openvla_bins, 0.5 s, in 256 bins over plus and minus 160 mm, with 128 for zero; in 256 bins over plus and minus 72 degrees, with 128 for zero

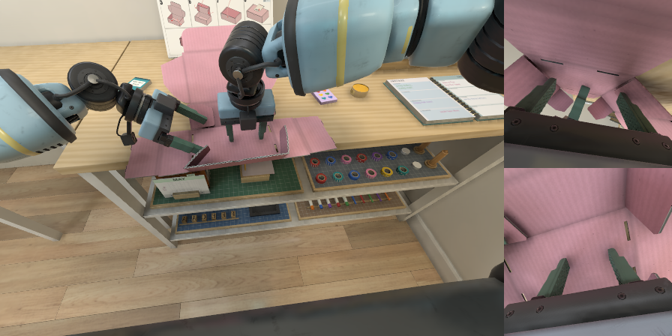R -15 -83 491, -2 44 90, 99 -10 8, 64. L -124 -83 472, 78 30 54, -11 -79 60, 99. Base. Camera 1160, 0 -60 -80

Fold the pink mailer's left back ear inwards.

128 128 128 128 128 128 149 108 131 117 128 128 128 195 128 128 128
